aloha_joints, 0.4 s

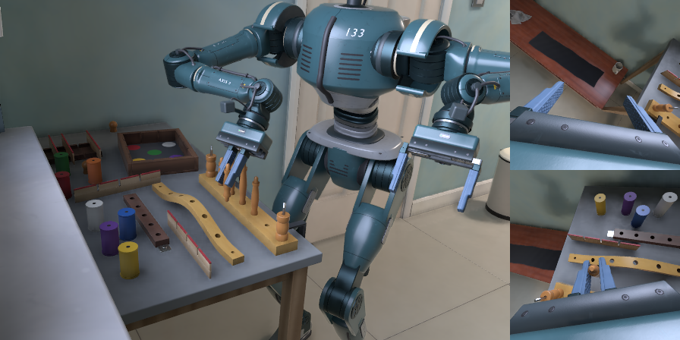R joints 76 19 -89 107 36 -87 -94, 503 -4 138, 65 3 -76, 5 -100 0, 15. L joints 71 100 -74 135 60 -58 -129, 404 391 205, 63 6 -78, 9 -100 -1, 110. Torso joints 359. Base. Camera 1214 630 586, -72 -56 -41, -63 77 5
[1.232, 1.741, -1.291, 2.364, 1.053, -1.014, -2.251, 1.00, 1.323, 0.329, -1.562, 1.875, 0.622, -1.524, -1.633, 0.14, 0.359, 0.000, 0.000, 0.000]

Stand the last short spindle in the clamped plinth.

[1.231, 1.739, -1.292, 2.364, 1.050, -1.014, -2.249, 1.00, 1.281, 0.115, -1.623, 1.841, 0.576, -1.652, -1.463, 0.00, 0.359, 0.000, 0.000, 0.000]
